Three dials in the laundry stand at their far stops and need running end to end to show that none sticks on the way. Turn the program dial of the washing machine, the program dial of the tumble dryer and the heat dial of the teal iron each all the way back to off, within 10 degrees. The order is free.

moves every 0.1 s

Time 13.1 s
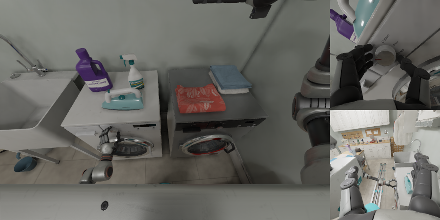C552 R523502332402507484484503599126t500425645i523574647m500574647r477574647e623566312 L415660338493500600556583504057t500538645i523464647m500464647r477464647e406628203 E500552

hold
hold
Lt500497500i500503500m500503500r500503500
Lt500492500i500509500m500509500r500509500
Lt500488500i500512500m500512500r500512500
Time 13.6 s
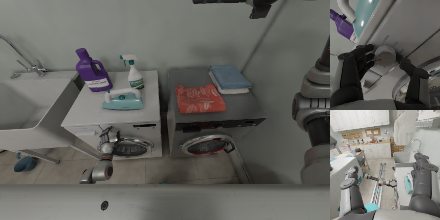C552 R523502332402507484484503599126t500425645i523574647m500574647r477574647e623566312 L415660338493500600556583504049t500534645i523468647m500468647r477468647e406628203 E500552

Lt500497500i500501500m500501500r500501500
Lt500491498i500503499m500504499r500503499
Lt500483495i500505498m500509497r500505498
L499500500501500496500t500478493i500510497m500513497r500510497
L499499500502500477500
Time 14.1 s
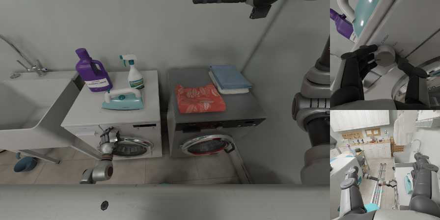C552 R523502332402507484484503599126t500425645i523574647m500574647r477574647e623566312 L415660338493500600558581504044t500530645i523476645m500469647r477476645e406628203 E500552

L499499500503500457500t500477493i500508499m500517497r500508499
L499499500504500448500m500518496r500505499
L499499500504500446500i500506499
L498499500504500447500r500504499
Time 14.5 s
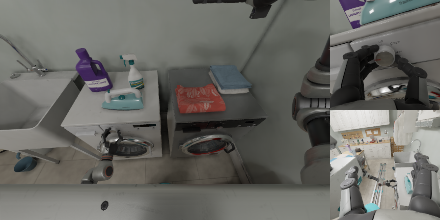C552 R523502332402507484484503599126t500425645i523574647m500574647r477574647e623566313 L415660338493500600595532506043t500530645i523478645m500469647r477479645e398627207 E500552

L498499500504500447500m500517496
L498499500504500446500
L498500500504500446500
L498500500504500447500
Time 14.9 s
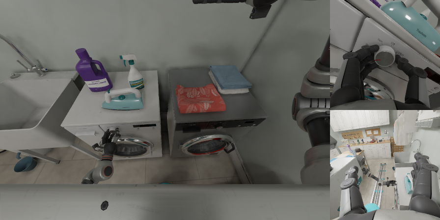C552 R523502332402507484484503599126t500425645i523574647m500574647r477574647e623566312 L415660338493500600582443505043t500530645i523478645m500469647r477479645e389624211 E500552

L498500500504500447500
L498500500504500446500t500479493i500504499
L498501500503500446500
L498501500503500446500
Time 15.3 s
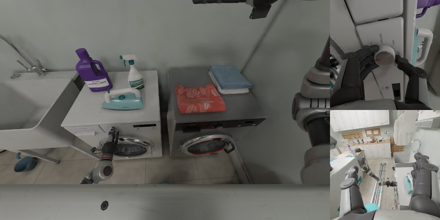C552 R523502332402507484484503599126t500425645i523574647m500574647r477574647e623566313 L415660338493500600515401501043t500530645i523478645m500469647r477479645e383622216 E500552

L498501500504500447500
L498501500504500447500
L499501500504500446500
L499501500504500446500
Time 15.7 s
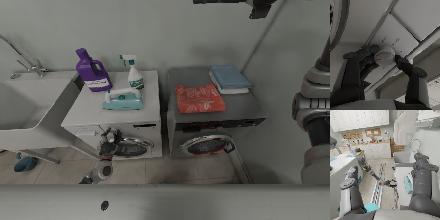C552 R523502332402507484484503599126t500425645i523574647m500574647r477574647e623566313 L415660338494500600438422496043t500530644i523478645m500469647r477479645e378620220 E500552

L499501500503500447500
L499501500503500447500
L500501500504500446500
L500501500504500447500
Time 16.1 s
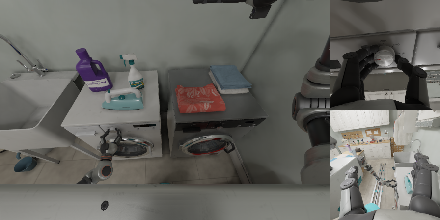C552 R523502332402507484484503599126t500425645i523574647m500574647r477574647e623566313 L415660338494500600400493494043t500530644i523478645m500469647r477479645e375618223 E500552

L500501500503500447500
L500501500503500447500
L500500500504499447500
L500500500503499446500
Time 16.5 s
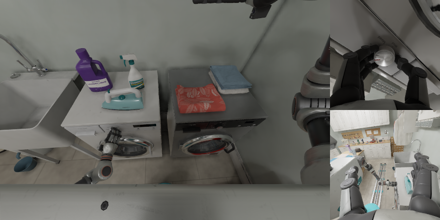C552 R523502332402507484484503599126t500425645i523574647m500574647r477574647e623566313 L415660338494500600427568496043t500530644i523478645m500469647r477479645e373617226 E500552

L500500500503500448500
L500500500503500456500t500479494i500506498
L500499500502500466500
L500499500501500481500
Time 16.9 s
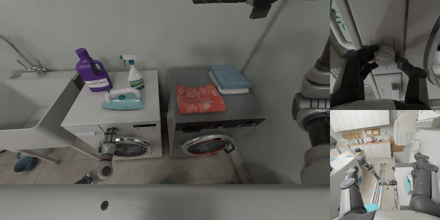C552 R523502332402507484484503599126t500425645i523574647m500574647r477574647e623566312 L415660338494500600485599499043t500530645i523478645m500469647r477479645e372616227 E500552

hold
hold
hold
hold
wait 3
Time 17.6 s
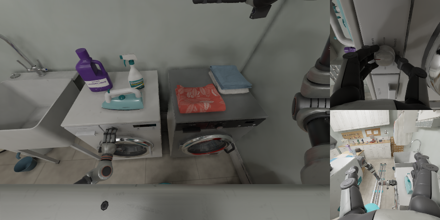C552 R523502332402507484484503599126t500425645i523574647m500574647r477574647e623566312 L415660338494500600488599499043t500530645i523479645m500469647r477479645e372616227 E500552

R498505503492503498500t500505500i500495500m500495500r500495500 L500499499500500499500t500489498i500502500m500509499r500502500
R496510508483507497500t500511500i500489500m500489500r500489500 L500499499500500500500t500499500i500501500m500501500r500501500
R495517513474511495500t500511500i500489500m500489500r500489500 L500499499500500500500t500501500i500499500m500499500r500499500
R494523518467515494500t500510499i500489499m500489499r500489499 L500499499500500501500t500501500i500498500m500498500r500498500
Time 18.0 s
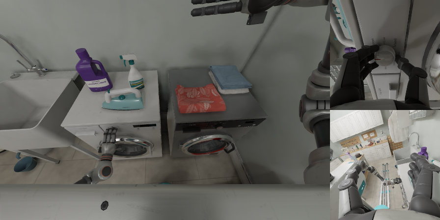C552 R521506335401509492494528596112t500434646i523564647m500564647r477564647e627565309 L415660338494500600487599499046t500532645i523478645m500468647r477479645e372616227 E500552

R494530525462518495500t500507499i500489499m500489499r500489499 Lt500501500i500497500m500498500r500497500
R494537530461521496500t500506500i500489500m500489500r500489500 L500500498500500501500t500502500i500497500m500497500r500496500
R494542534466522496500t500506500i500488500m500488500r500488500 L500500495500500502500t500508500i500487501m500492500r500487501
R494545536474522496500t500507500i500487500m500487500r500487500 L501500491t500510499i500486501r500486501
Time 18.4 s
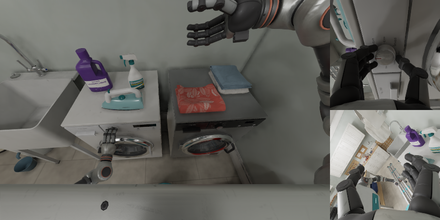C552 R518522349402517514522574564092t500441645i523551647m500551647r477551647e635561302 L415660337494500600484599499053t500535645i523473646m500465647r477473645e371616226 E500552

R494548537486521496500t500508500i500488500m500488500r500488500 L501500484500500502500t500507500m500496500r500488501
R495550536498519494500t500509499i500495500m500495500r500495500 L501500477500500503500t500503499
R497553531510517492500t500510499i500495500m500495500r500495500 L502500472500500504500t500499500i500497500
R498556525521515490500t500510500 L502500471500499504500t500499500
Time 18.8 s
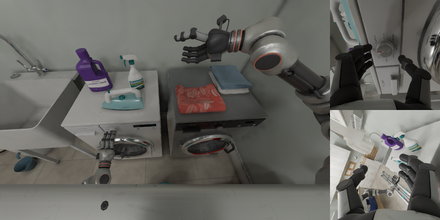C552 R517544365412526540544575549073t500450645i523541647m500541647r477541647e635566301 L416660327494500600480598499063t500541645i523462646m500460647r477462646e370613221 E500552

R502556514531513486500t500506500i500499500m500499500r500499500 L502500476500500503500
R507556504537512483500t500504500i500496500m500496500r500496500 L502500483500500503500
R513553491538512481500t500501500i500499500m500499500r500499500 L501500491
R519549480536512479500t500501500
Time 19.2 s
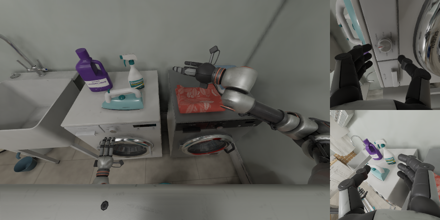C552 R520569367427518566568530567064t500456645i523537647m500537647r477537647e632590291 L416660319493500600476597498063t500540645i523461646m500460647r477462646e369611217 E500552

R524545471533513477500t500509500i500496500m500496500r500496500
R527543466529513476500t500502500i500501500m500501500r500501500e504536441
R528541462524513475500t500503500i500499500m500499500r500499500e508523440
R528540460520513475500i500502500m500502500r500502500e509513441
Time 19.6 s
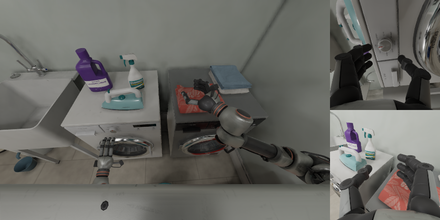C552 R532587353447508584581475554059t500459645i523537647m500537647r477537647e634605266 L416660319494500600476597499063t500540645i523461646m500460647r477462646e369611217 E500552

R528540460516512475500
R529541460513511476500
R529543462510509478500e514487455
R530545466507509480500e515481465
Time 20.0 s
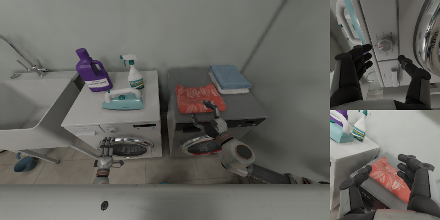C552 R545605336464506593572439532060t500460645i523538647m500538647r477538647e640604244 L416660319494500600476597499063t500540645i523461646m500460647r477462646e369611218 E500552

R532547472505508482500e513480474
R535548477504507483500e512481481
R539549485504507484500e509485488
R542548492505508484500e505491493
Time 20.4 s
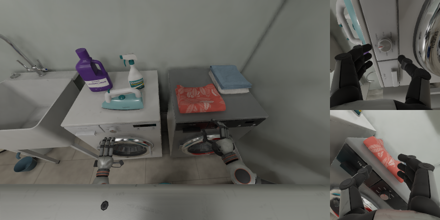C552 R560626326476507597557421520060t500460645i523538647m500538647r477538647e645595235 L416659319493500600476597499063t500540645i523461646m500460647r477462646e369611217 E500552

R544547499505507483500
R544546503506507481500
R542542506506506479500
R537538507505506477500
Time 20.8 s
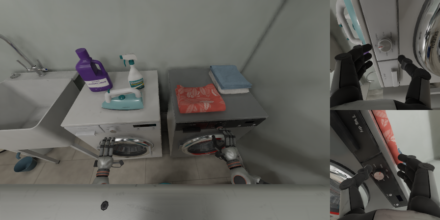C552 R579646326487503599533406507060t500460645i523538647m500538647r477538647e645596234 L416660319493500600476597499063t500540645i523461646m500460647r477462646e369611217 E500552

R530533507504505478500
R523527506503504480500
R515520504502502484500
R509513502501501489500
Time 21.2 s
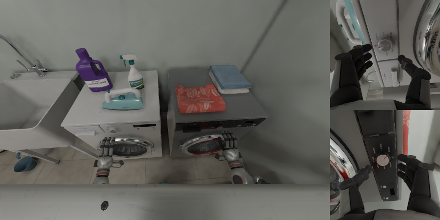C552 R590658329492500600504400500060t500460645i523538647m500538647r477538647e642600234 L416660319493500600476597499063t500540645i523461646m500460647r477462646e369611217 E500552

R505506501500501495500
R501501500500501499500
hold
R500500500
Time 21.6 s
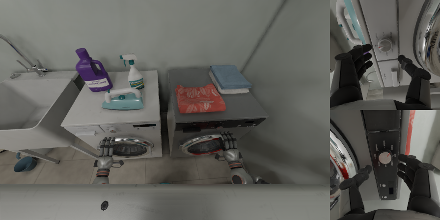C552 R591660329493500600499400500060t500460645i523538647m500538647r477538647e641601234 L416660319493500600476597499063t500540645i523461646m500460647r477462646e369611217 E500552

hold
hold
L500501500
hold
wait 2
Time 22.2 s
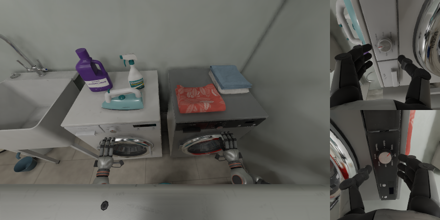C552 R591660329493500600499400500060t500460645i523538647m500538647r477538647e641601234 L416660319493500600476597499063t500540645i523461646m500460647r477462646e370611217 E500552

R499500508t500502500i500499500m500499500r500499500
R498500516t500505500i500497500m500497500r500497500
R498500521t500501500i500499500m500499500r500499500
R498500523t500501500
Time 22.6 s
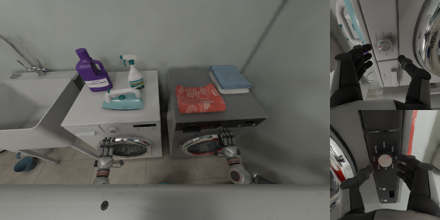C552 R591660335493500600499400500056t500462645i523536647m500536647r477536647e640603236 L416660319493500600476597499063t500540645i523461646m500460647r477462646e370611217 E500552

R498500522
R498499519
R499500513
R499500508
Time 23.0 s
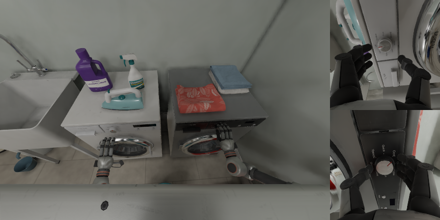C552 R590660343493500600499400500056t500462645i523536647m500536647r477536647e638606240 L416660319493500600476597499063t500540645i523461646m500460647r477462646e370611217 E500552

R499500504
hold
hold
Rt500503500i500497500m500497500r500497500
Rt500508500i500492500m500492500r500492500
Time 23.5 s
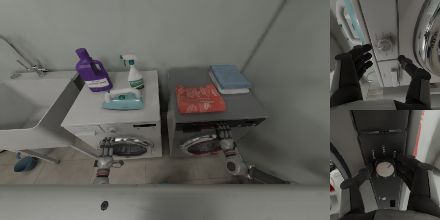C552 R590660344493500600500400500054t500463645i523535647m500535647r477535647e638606240 L416660319493500600476597499063t500540645i523461646m500460647r477462646e370611217 E500552

Rt500512500i500488500m500488500r500488500
Rt500503500i500499500m500499500r500499500
Rt500509498i500497499m500496499r500497499
Rt500517495i500494498m500491498r500494498
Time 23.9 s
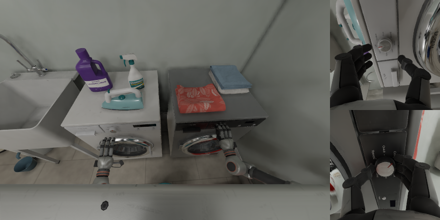C552 R590660344493500600500400500045t500468645i523529646m500531647r477529646e638606240 L416660319493500600476597499063t500540645i523461646m500460647r477462646e369611217 E500552

R500500500500500496500t500522493i500490498m500487497r500490498
R500499500502500477500
R500499500503500457500t500523492i500493498m500483496r500492498
R500498500504500449500t500523493i500495499r500492498
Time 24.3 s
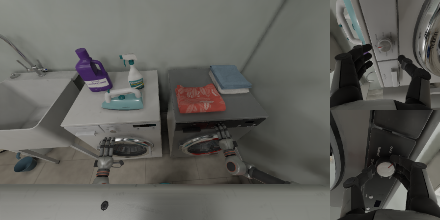C552 R590660344493500600457410497043t500470645i523519644m500531647r477524645e637607240 L416660319493500600476597499063t500540645i523461646m500460647r477462646e369611217 E500552

R500498500504500447500m500483496
R500498500504500446500i500498500
R499498500504500446500
R499497500504500447500
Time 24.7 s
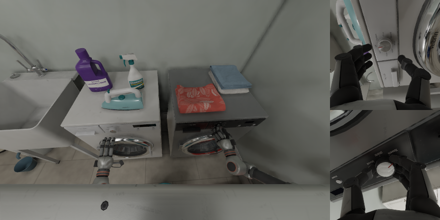C552 R590660344493500600405471493043t500470645i523519644m500531647r477524645e636607238 L416660319493500600476597499063t500540645i523461646m500460647r477462646e369611217 E500552

R498497499504500447500
R497498499504501447500
R497498500504500447500e499501499
R497498499503500446500
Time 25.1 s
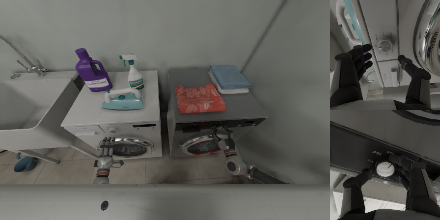C552 R590660344493500600413550494043t500470645i523519645m500531647r477524645e636608237 L416660319493500600476597499063t500540645i523461646m500460647r477462646e369611217 E500552

R496498499504500446500t500522493i500499500r500494499
R496499499504500447500
R496500499504500447500
R496500499503500447500
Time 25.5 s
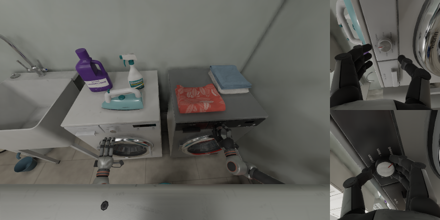C552 R591660344494500600478597499043t500470645i523519645m500531647r477524646e635609236 L416660319493500600476597499063t500540645i523461646m500460647r477462646e369611217 E500552

R496500499503500447500
R496501500503500447500
R496502500503500446500t500520493
R496502499503499446500t500520494m500484497
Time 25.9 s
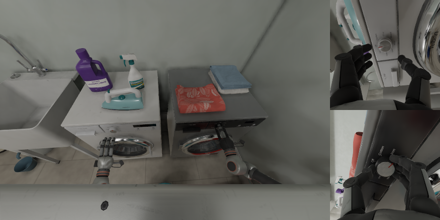C552 R590659345494500600556583503043t500471645i523519645m500532647r477524646e634610233 L416660319493500600476597499063t500540645i523461646m500460647r477462646e369611218 E500552

R497503500503499447500
R497503500504500447500
R498503500504500447500
R499503500503500447500
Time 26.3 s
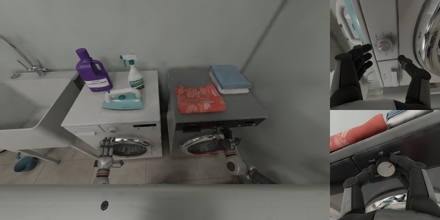C552 R590659344494499600599515506043t500471645i523520645m500532647r477525646e632612230 L416660319493500600476597499063t500540645i523461646m500460647r477462646e370611218 E500552

R499503500503500447500
R500503500503499447500
R501502500503499448500t500518495
R501502500502500456500
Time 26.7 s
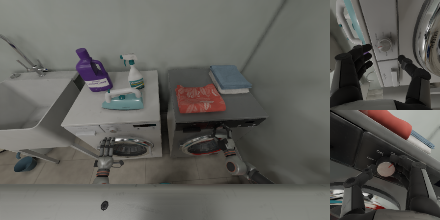C552 R590660344493500600580440505043t500471645i523520645m500532647r477525646e630614227 L416660319493500600476597499063t500540645i523461646m500460647r477462646e370611217 E500552

R501501500502500466500
R501501500501500481500
hold
hold
Lt500501500i500499500r500499500
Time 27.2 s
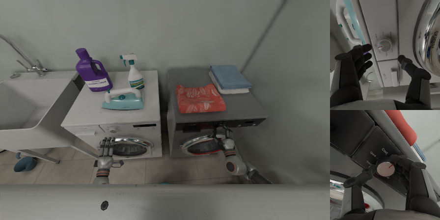C552 R590660344494500600564424504043t500471645i523520645m500532647r477524646e628615225 L416660319493500600476597499063t500540645i523461646m500460647r477462646e370611217 E500552

Lt500506502i500490502m500495501r500489501
Lt500514503i500471501m500484502r500471501
Lt500528502i500457495m500476501r500453493
Lt500527500i500455487m500472499r500450484
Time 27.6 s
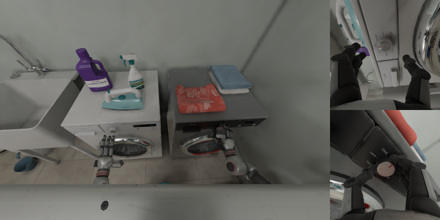C552 R590660344494500600565424504043t500471645i523520645m500532647r477524646e628615225 L416660319493500600476597499099t500559648i523427646m500442649r477425646e370611217 E500552

Lt500522497i500468485m500480497r500465484
Li500482489
Lt500507498i500489492r500493494
Lt500504499
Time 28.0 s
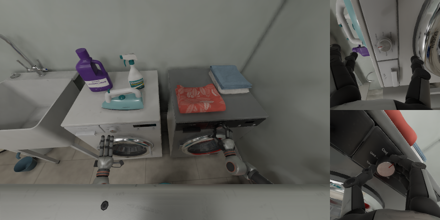C552 R590660344494500600565424504043t500471645i523520645m500532647r477524646e628615225 L416660319493500600476597499126t500575645i523402632m500427646r477401632e370611217 E500552

R500500500500500500500 Li500495496m500499500r500496496
hold
Li500498498
Lr500497498
R500500500500500500500
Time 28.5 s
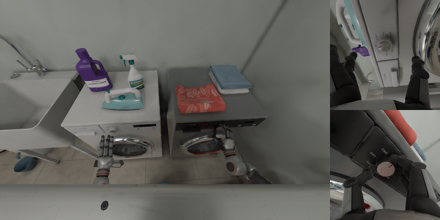C552 R590660344494500600565424504043t500471645i523520645m500532647r477524646e628615225 L416660319493500600476597499126t500576645i523398629m500426646r477401632e370611217 E500552

Lr500496496
Lr500498498
hold
Rt500517495m500485496r500494498 Lt500499500m500501500
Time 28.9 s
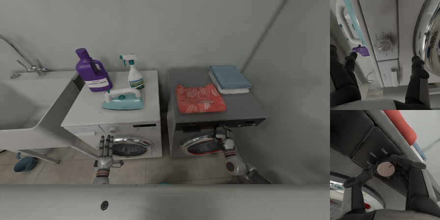C552 R590660344494500600566425504043t500471645i523519645m500532647r477524646e628615225 L416660319493500600476597499126t500576645i523398629m500426646r477398629e370611217 E500552

Rt500508498i500499499m500493498r500497499 L499494500499499504500t500493500m500506500
R501500500t500499500i500501500m500500501r500500501 L498484500498498511500t500488500m500512500
Rm500501500r500501500 L497473500497498520500t500489500m500512500
R501500499500500500500t500499500i500502500m500501500r500502500 L495463501496498529500t500491499m500511500
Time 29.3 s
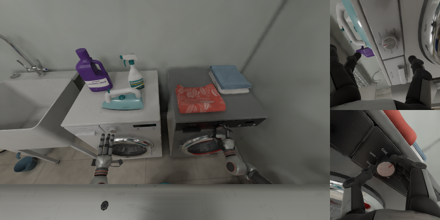C552 R590660344494500600566425504046t500469645i523520645m500533647r477525646e628615225 L415653319491502600460592495111t500566646i523398629m500437647r477397629e368608215 E500552

R501500499500500501500t500499500i500503500m500502500r500502500 L493455505496498537500t500493499m500511500
R500501499499500502500t500497500i500504500m500503500r500504500 L492449509496499541500t500494500m500511500
R500501497499500502500t500491500i500514501m500508500r500511500 L492447516495500541500t500494500m500511500
R501500493500500502500t500490499i500515501r500512500 L492448525494501538500t500493500m500511500e483483515
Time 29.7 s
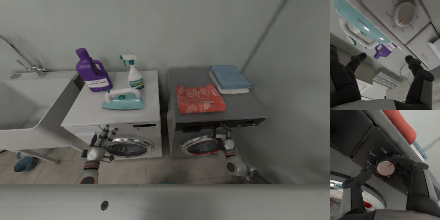C552 R590660343494500600568426505053t500466645i523525645m500536647r477530646e628614225 L412631324489503599416553489091t500559645i523398629m500450647r477397629e361599214 E500552

R501499487500500502500t500493499i500513501m500504499 L491452534494502530500t500492500m500511500e482485524
R501500481500500503500t500497500m500500499 L491456541493502521500t500491500m500511500e484489531
R502500475500500504500 L492459546492502511500t500491500m500505500e486491537
R502500470500500504500m500499500 L493462550491502502500t500491500m500504500e488491542
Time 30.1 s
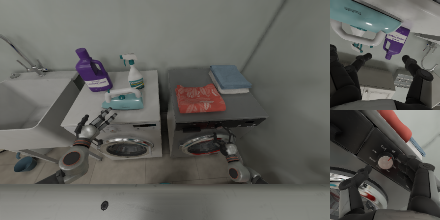C552 R591660335494500600571430505062t500459645i523538646m500539646r477538646e630611220 L408611341490511599403521488071t500550645i523398629m500462647r477397629e354593228 E500552

R501500473500500503500 L494465552490502495500t500491500e490489547
R502501480500500502500 L495466552488501491500t500491500
R501500489500499502500 L497466551484502491500t500500499i500500501m500506499e496489553
R500500496 L502466548480504493500t500493499i500502502m500517497r500504504e503494557
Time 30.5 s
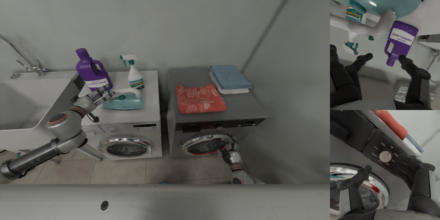C552 R591660326493500600574433505062t500459645i523538646m500539646r477538646e633607216 L406596364495530595405528486060t500542645i523397629m500464647r477397629e350589249 E500552

R500500499500500500500 L511472537477509502500t500497500i500500501m500499500r500499500e506490559
L520480523476516513500t500492499i500502502m500504499r500501501e506480558
L524488511477522522500t500499500i500499499m500491501r500499499
L525495502479527529500r500499499
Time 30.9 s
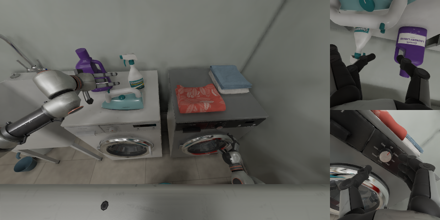C552 R591660325493500600574433505062t500459645i523538646m500539646r477538646e632607215 L414588375506561579400508501050t500537645i523399630m500469646r477399631e353582274 E500552

L525500497482530532500t500501500r500498498
L524503495484533532500
L522505495485533530500e514482535
L519506495486532528500r500497497
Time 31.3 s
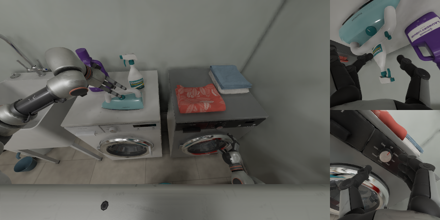C552 R591660325493500600574433505062t500459645i523538646m500539646r477538646e632607215 L424589373504581558419468550056t500538645i523398629m500464646r477400631e359574291 E500552

L517506495488529524500
L515506496490524519500
L511506498492517514500
L507505499494512510500
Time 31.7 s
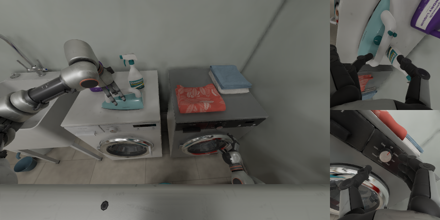C552 R591660325493500600574433505062t500459645i523538646m500539646r477538646e632607215 L430592371496589545455459579057t500538645i523398629m500464646r477399631e365570301 E500552

L505503500496507506500
hold
hold
hold
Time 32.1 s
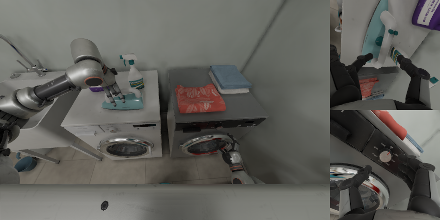C552 R591660325493500600574433505062t500459645i523538646m500539646r477538646e633607215 L432593371494591542463459583057t500538645i523398629m500464646r477399631e367570304 E500552

L499502504496504500500
L499504509490509501500
L499506513485513502500
L499508516483516502500e512486516
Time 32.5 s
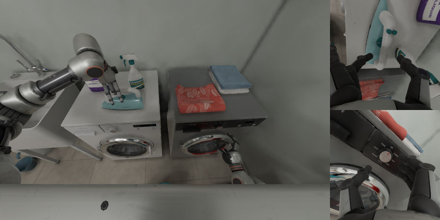C552 R591660326493500600574433505062t500459645i523538646m500539646r477538646e633607216 L431595374497596529474471592057t500538645i523397629m500464646r477399631e370568307 E500552

L499512515483518502500e511483515
L498516512485520502500t500497500m500503500r500498498
L498521507488523501500t500495500m500505500
R500500500 L500525503492525501500
